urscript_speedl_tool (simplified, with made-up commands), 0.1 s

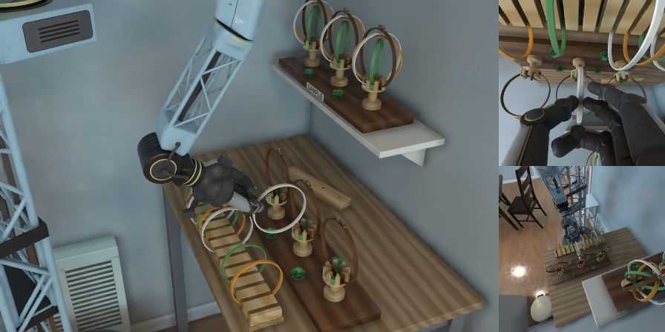R 7 732 1057, 70 63 33, -40 -3 91, 5, tips 0 -17 176, 30 18 178, 0 11 177, -30 -25 119. Base. Camera 949, 0 51 86, 100 0 0

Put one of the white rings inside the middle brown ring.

speedl(in_tool([-0.016, -0.001, 0.051, 0.00, 0.00, 0.00]), a=5)
rq_move(255)
set_thumb([0.000, 0.000, 0.000])
set_index([0.000, 0.000, 0.000])
set_middle([0.000, 0.000, 0.000])
set_ring([0.000, 0.000, 0.000])
set_base([0.000, 0.000, 0.00])
